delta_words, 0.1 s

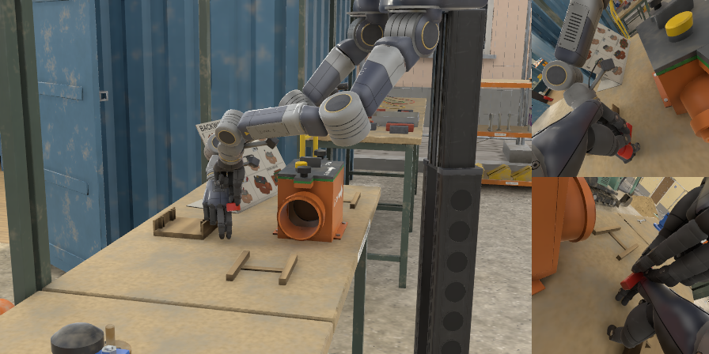R -108 523 1711, 3 100 1, 5 1 -100, 44, tips 15 17 124, 24 76 125, 6 76 125, -10 40 66, -21 39 60. L -79 428 1681, -1 100 1, 10 1 -99, 0, tips 20 -40 125, 24 -51 126, 6 -45 121, -10 -41 61, -21 -41 54. Base. Camera 544, 0 21 98, 100 0 0

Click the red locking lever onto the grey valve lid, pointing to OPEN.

R right 3 up 1 near 2 ccw 1 tipleft 1 open 1t500500500i499500501r500500499l500500500 L left 2 up 1 near 2 tipaway 0t496492497i499503499m500496503r500500500l500500500 B500500500
